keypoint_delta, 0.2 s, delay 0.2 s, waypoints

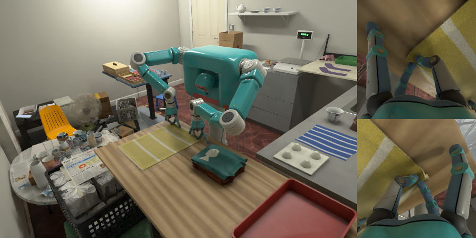R -93 742 1364, 0 100 0, 78 0 63, 0, tips 0 -5 123, 75 0 121, 0 9 123, -79 0 121. L 69 744 1164, 1 100 0, -78 1 -63, 0, tips 0 5 122, 82 0 120, 0 -8 122, -77 0 121. Base. Camera 760, -3 46 89, 100 7 0

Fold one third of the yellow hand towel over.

R495480495503500503497500497t500528477i500500500m500463466r502500501 L496475495502500503494500497t500476480i504500497m500536467r501500501 B500500500
